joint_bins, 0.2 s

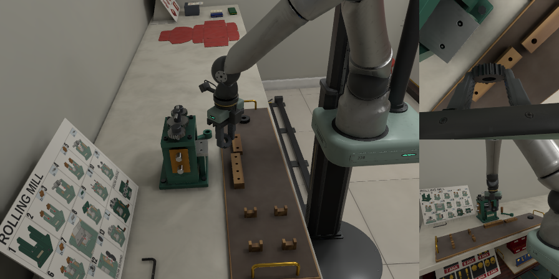R joints 33 32 -58 122 36 43 20, 100 -420 126, -5 -4 -100, -74 67 1, 41. Torso joints 513. Base. Camera 973 -439 718, -83 -3 -56, 1 100 -7

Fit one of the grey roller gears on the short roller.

93 158 111 112 128 126 193 70 128 128 128 128
